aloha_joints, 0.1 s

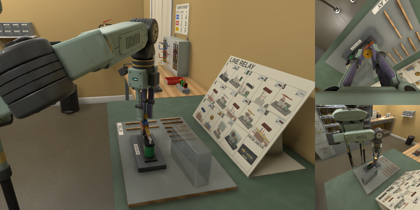R joints 42 112 -75 112 -64 95 -79, 620 142 979, -1 1 -100, 45 89 0, 22. Torso joints 619. Base. Camera 696 -510 1266, -5 93 -37, 100 5 1
[0.728, 1.946, -1.304, 1.959, -1.113, 1.656, -1.374, 0.19, 0.619, 0.000, 0.000, 0.000]

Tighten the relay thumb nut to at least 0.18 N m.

[0.730, 1.955, -1.309, 1.955, -1.104, 1.651, -0.833, 0.11, 0.618, 0.000, 0.000, 0.000]
